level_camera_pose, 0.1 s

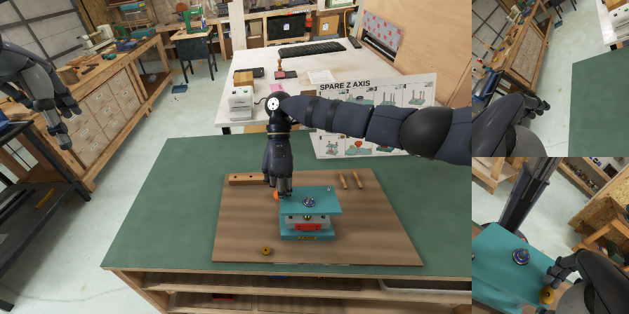R 73 476 414, 0 100 1, -16 1 -99, 32, tips 15 23 124, 24 70 125, 6 71 126, -10 40 66, -22 39 59. L -289 149 300, 0 100 0, 44 0 -90, 96, tips 15 12 123, 21 -106 124, 4 -106 125, -13 -107 122, -28 -104 102. Base. Camera 646, -9 64 76, 99 13 0
R518619354500600501484501401032t500500500i500500500m500500500r500500500l500500500 L428537325500600500544500410096t500500500i500500500m500500500r500500500l500500500 B500500500

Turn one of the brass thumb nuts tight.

R518619353500600500486500401032
